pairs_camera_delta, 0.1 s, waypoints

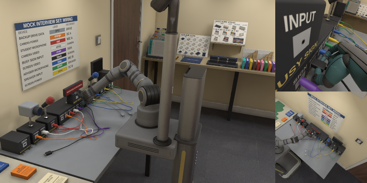R -382 105 1830, -52 71 48, 32 -36 88, 8, tips 14 24 91, 15 52 92, 6 38 53. Base. Camera 806, 4 -93 -36

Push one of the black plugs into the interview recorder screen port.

position x=+0 y=+0 z=-1 rotation rx=-0.1 ry=-0.1 rz=-0.1 grip=-8 thumb thumb_x=+4 thumb_y=+18 thumb_z=-10 index index_x=+4 index_y=-18 index_z=-12 middle middle_x=+0 middle_y=+0 middle_z=-1 | base forward=+0 left=+1 turn_left=+0.0
